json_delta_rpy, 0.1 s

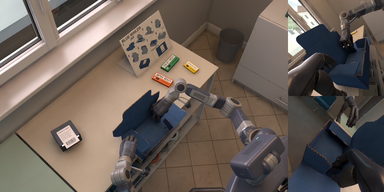R 581 -93 39, 10 14 -98, 9 98 15, 0, tips 14 38 123, 25 49 124, 6 52 124, -10 43 56, -22 42 51. L 531 154 107, 24 -36 -90, -50 75 -43, 81, tips 15 1 124, 21 -95 126, 4 -95 126, -12 -95 122, -27 -94 108. Base. Camera 85 558 1458, 38 -41 -83, -72 -69 1

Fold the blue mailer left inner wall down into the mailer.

{"left": {"position": {"x": -3.9, "y": 0.2, "z": 2.2}, "rotation": {"roll": 0.0, "pitch": 0.1, "yaw": 3.3}, "grip": 0.89, "thumb": {"thumb_x": -0.1, "thumb_y": 3.2, "thumb_z": -0.1}, "middle": {"middle_x": 0.0, "middle_y": -1.6, "middle_z": 0.0}, "ring": {"ring_x": 0.0, "ring_y": -1.6, "ring_z": 0.0}, "little": {"little_x": -0.1, "little_y": -1.8, "little_z": -0.7}}}
